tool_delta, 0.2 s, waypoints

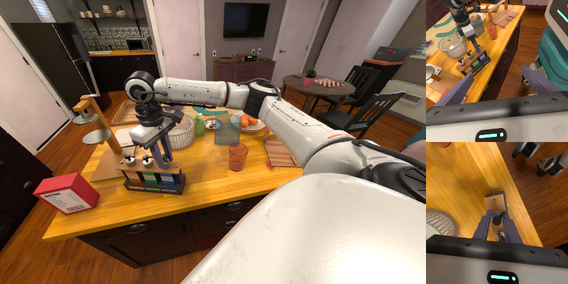R -168 375 340, 0 100 0, -42 0 -91, 30. L -301 193 43, 54 66 52, 68 3 -74, 128. Base. Head -42 40. Camera 533, 0 64 77, 100 0 0

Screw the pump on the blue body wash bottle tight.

R500500500500500544494 L500500500 E500500
